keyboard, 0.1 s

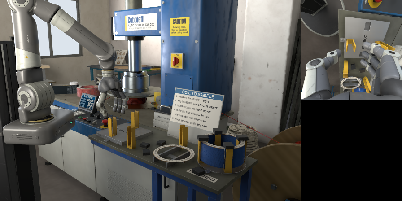R -189 350 1271, 5 100 6, 65 -8 75, 61, tips 0 -43 176, 30 41 178, 0 41 179, -30 41 178. Base. Camera 496, 0 23 97, 100 1 0

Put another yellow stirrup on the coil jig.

> d18 r1 s6 q3
